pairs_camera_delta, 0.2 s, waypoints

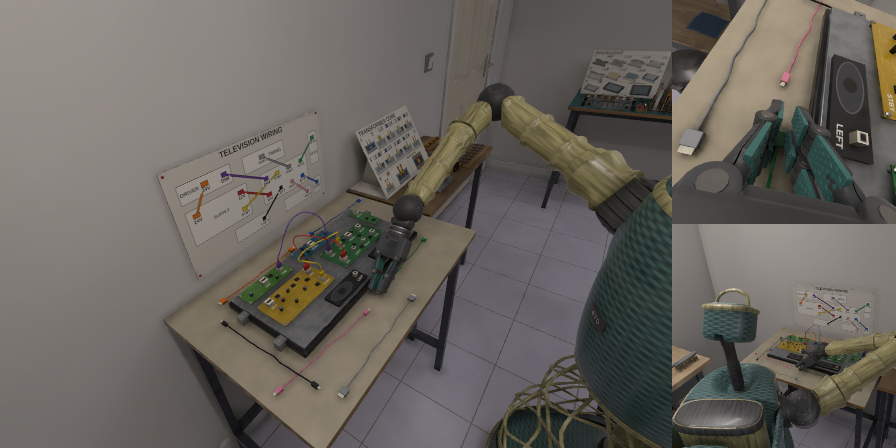R 122 172 967, -37 93 -7, -80 -28 53, 13. Base. Camera 718, -7 -83 -55

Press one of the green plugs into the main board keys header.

position x=+22 y=-97 z=-19 rotation rx=+12.3 ry=+4.6 rz=-8.0 grip=-10 | base forward=+0 left=+0 turn_left=+0.0
